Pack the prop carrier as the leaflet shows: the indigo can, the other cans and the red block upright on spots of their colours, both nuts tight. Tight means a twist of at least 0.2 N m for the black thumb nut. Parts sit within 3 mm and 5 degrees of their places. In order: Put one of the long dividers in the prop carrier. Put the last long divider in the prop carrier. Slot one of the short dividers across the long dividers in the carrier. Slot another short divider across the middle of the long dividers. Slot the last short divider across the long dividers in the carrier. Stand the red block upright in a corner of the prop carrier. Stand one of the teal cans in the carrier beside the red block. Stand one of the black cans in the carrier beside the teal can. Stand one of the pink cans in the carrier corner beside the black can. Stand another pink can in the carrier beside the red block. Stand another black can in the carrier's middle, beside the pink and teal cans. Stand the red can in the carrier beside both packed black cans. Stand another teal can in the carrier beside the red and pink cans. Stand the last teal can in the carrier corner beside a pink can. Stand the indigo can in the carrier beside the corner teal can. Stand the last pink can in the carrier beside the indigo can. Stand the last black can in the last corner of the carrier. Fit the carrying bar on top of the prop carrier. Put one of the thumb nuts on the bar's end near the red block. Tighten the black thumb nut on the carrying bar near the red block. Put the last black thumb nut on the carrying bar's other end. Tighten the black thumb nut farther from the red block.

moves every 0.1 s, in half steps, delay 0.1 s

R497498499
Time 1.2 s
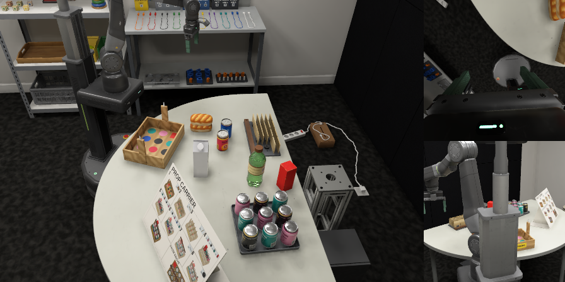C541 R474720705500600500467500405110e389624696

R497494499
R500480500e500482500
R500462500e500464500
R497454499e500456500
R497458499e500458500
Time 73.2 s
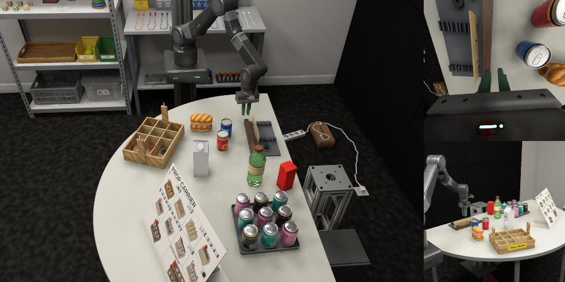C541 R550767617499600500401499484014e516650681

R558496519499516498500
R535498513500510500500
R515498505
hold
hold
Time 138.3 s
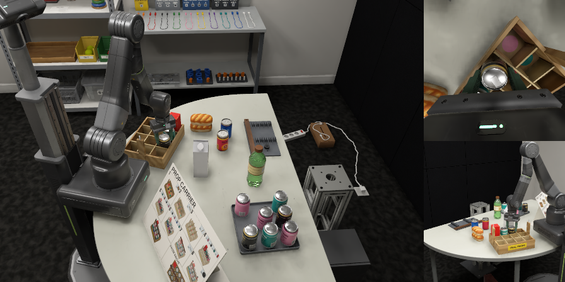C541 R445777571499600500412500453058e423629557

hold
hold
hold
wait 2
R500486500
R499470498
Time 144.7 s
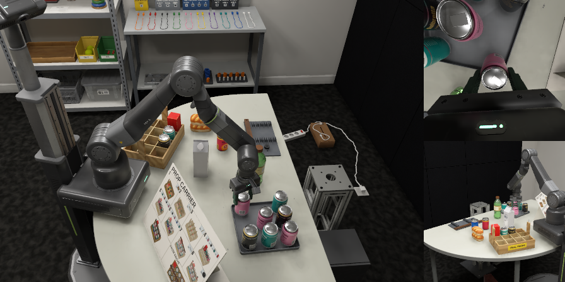C541 R533772480500600500410500456057e477641497

R475406507
R456408514
R433422521
R412438527
R396458535
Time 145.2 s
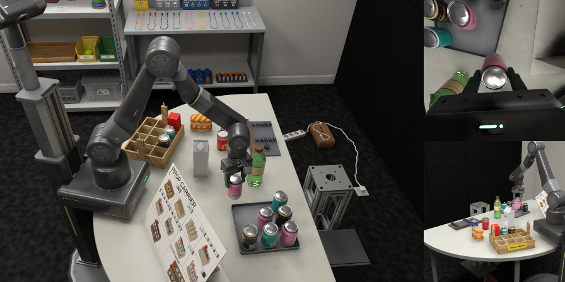C541 R519750484500600500410500456057e456624499

R386476538
R384490544500498500500
R386496549
R391498558
R395498567
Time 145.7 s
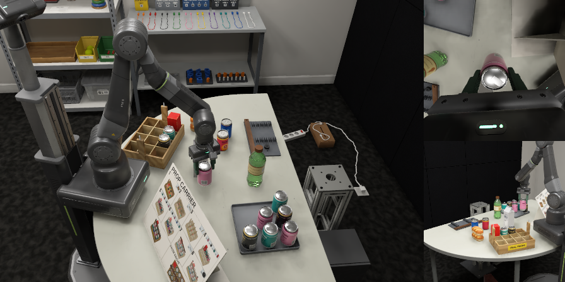C541 R488747497501600500411501455057e433614504

R400500576501498502500
R407500582
R413500588
R417498593
R421498596
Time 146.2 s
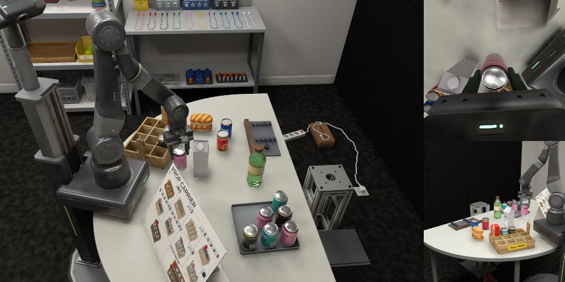C541 R464748520500600499411500454057e415611508

R426498598503498501500
R429500601
R434500604
R442500595
R451498580
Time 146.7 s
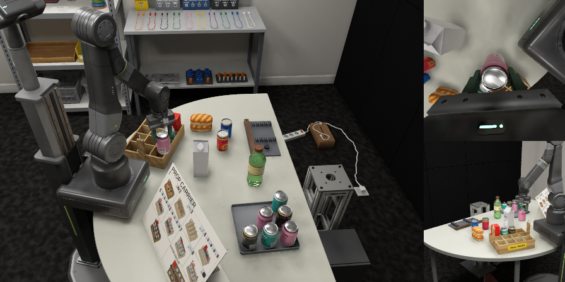C541 R444748548501600500411500453057e409611513

R466498558
R480498537
R492498518
hold
hold
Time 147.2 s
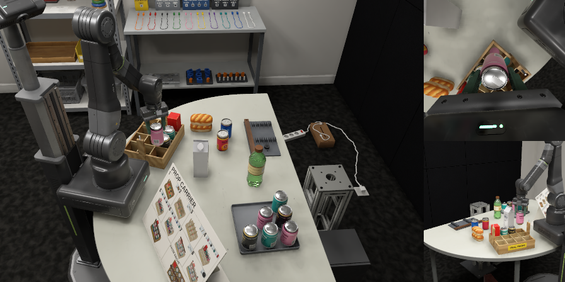C541 R440748555500600500411500454057e408611517

R502498499
hold
R502498499
R504498499
hold
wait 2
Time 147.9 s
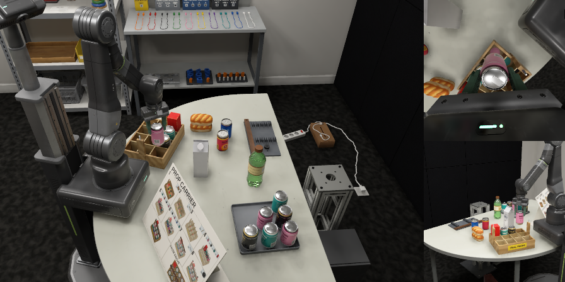C541 R440748555500600500411500454057e408611517

R497510499500498500500
R497524499
R499542498
R499552498
R500548500
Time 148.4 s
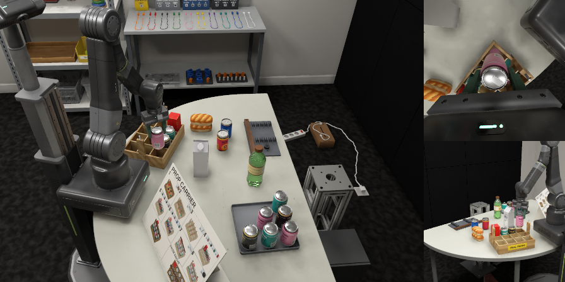C541 R440756555500600500412500453057e412614528

R500540500
R501534497
R500532496
R499542498
R499550498
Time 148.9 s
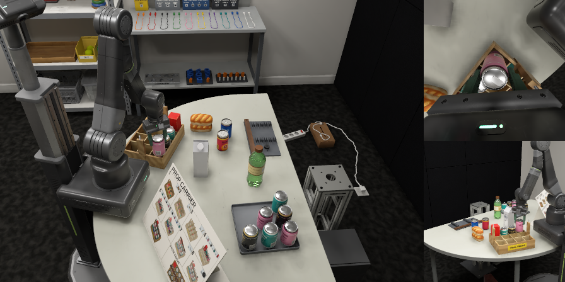C541 R440769555500600500412500453057e418620543

R499544498
R499532498
R499522498
R501514497
R501506497
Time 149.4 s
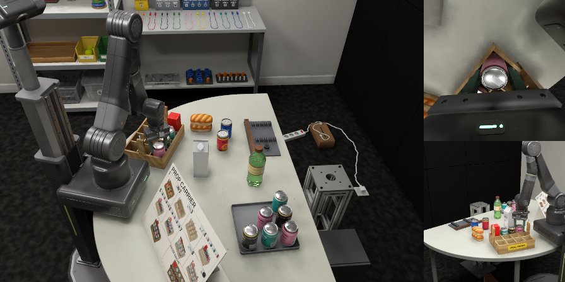C541 R440777555500600500412500453057e422627554

hold
hold
R499498498
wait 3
R501500497500500500510
R501500497500500500508
hold
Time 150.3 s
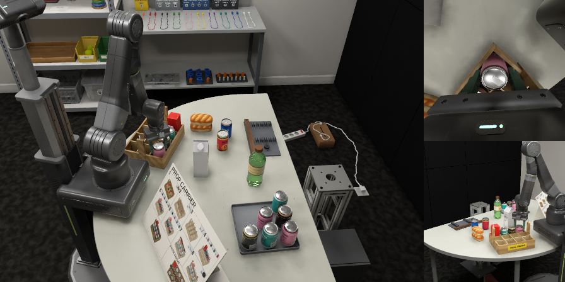C541 R440777555500600500412500453057e422627554

hold
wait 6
R499498498
hold
hold
R499488498
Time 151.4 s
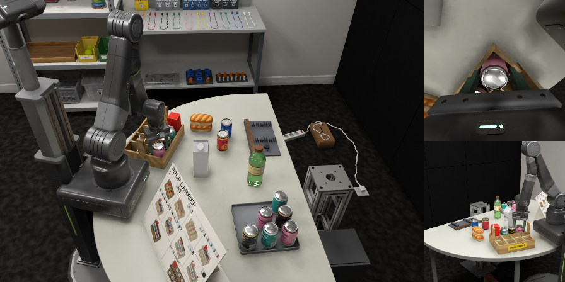C541 R440777555500600500412500453065e422627554

R499474498
R499450496
R502432493500498500500
R508428486500490500500
R517438477500480500500
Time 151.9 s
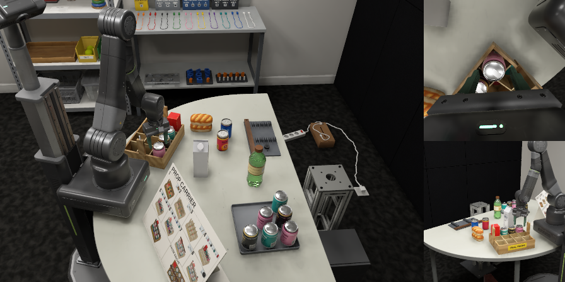C541 R440765554500600500413500451065e416617535

R528452460501466502500
R538464441501454502500
R549480426503440501500
R558494414502430499503
R564502408500424500500
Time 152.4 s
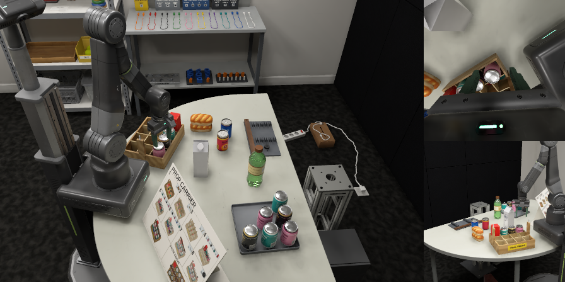C541 R452755537498600502446501416065e417612518

R563504406498422501500
R565506405498424501500
R566508409498424501500
R570508414498422501500
R573508417498422501500
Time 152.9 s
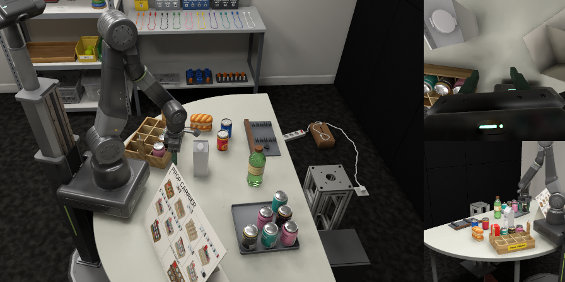C541 R469756513496600501516501401068e431614512

R577508420496422501500
R580506423496422501503
R583506426496422501500
R585508430496422500504
R589508435497422499500
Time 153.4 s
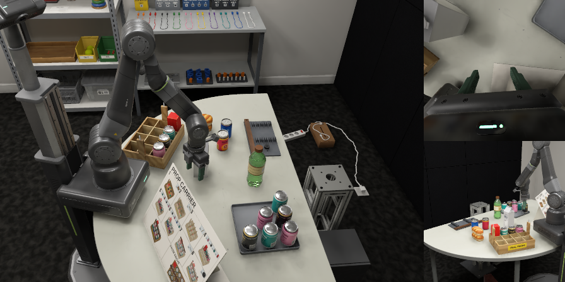C541 R491757493495600496578501437072e447620505

R592506438497422499500
R594506443496424500500
R597508446496424500500
R601508451496422500500
R603506455497422497503
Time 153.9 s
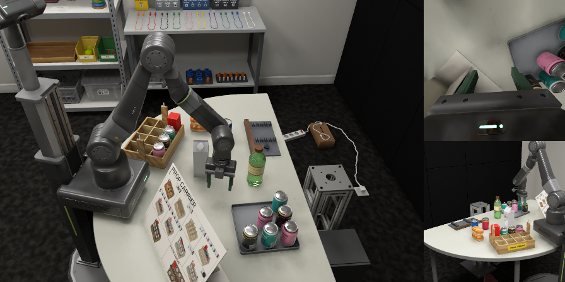C541 R514759479499600492600501498072e462628499

R603506457497422497500
R604506459497424497500
R597504463497428497500
R586504468499436496500
R571502473499448496500
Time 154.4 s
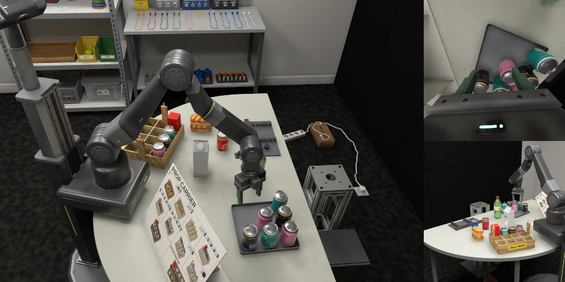C541 R542761468506599492578500563075e476639493

R555502477499458498500
R536500487499472498500
R521500492499484498500
R509498496499492498500
hold
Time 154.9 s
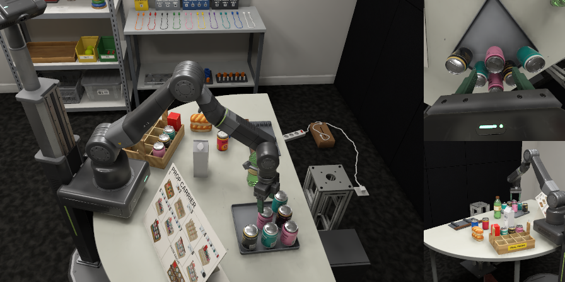C541 R554761463510599494556500583075e480644490

hold
hold
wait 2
R497498503
hold
hold
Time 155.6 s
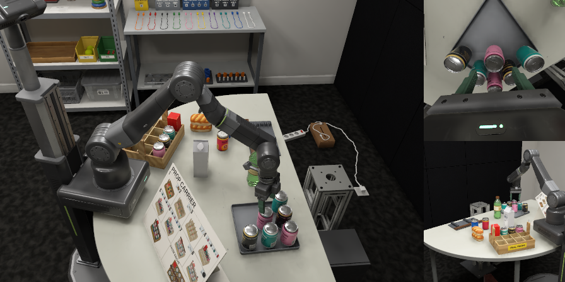C541 R554761464510599494556500583075e480644491

hold
R498508501
R496522501
R496540501
R496552501
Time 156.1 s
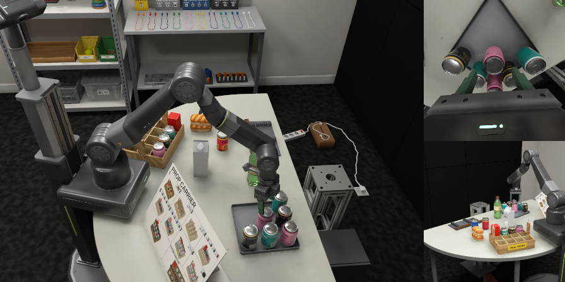C541 R554768464510599494556500583075e482647490

R496554501
R496548501
R498534501
R498522501500500500475
R497510499
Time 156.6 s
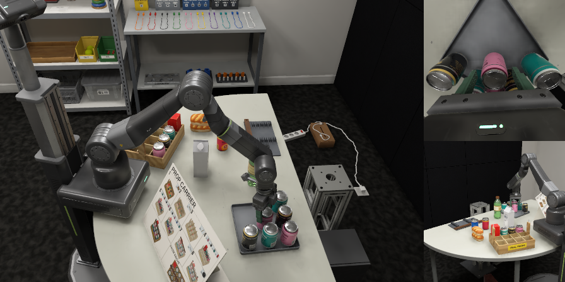C541 R553778464510599494556500583075e487653490

R499504498
hold
hold
R498500501
hold
R498500501500500500490
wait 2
R498486501
R498468501
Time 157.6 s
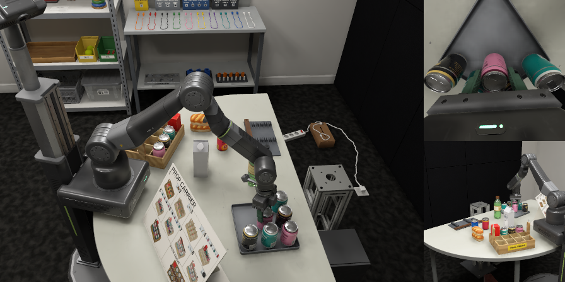C541 R553777464509599494556500583057e487653490

R498436501
R495406504499498498500
R487386516499496498500
R476380528500494500500
R462386542500492500500
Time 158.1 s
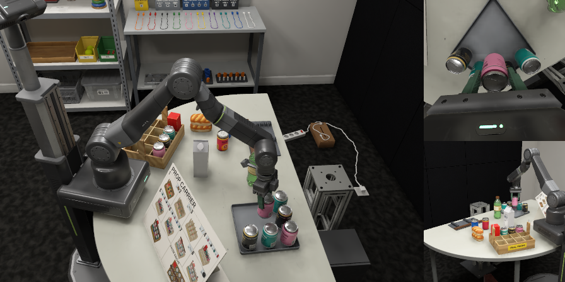C541 R551753467510599494553500585057e474638493

R453394556500488500500
R441408571501484502500
R434422580501482502500
R428438587500482500500
R422450593500480500500
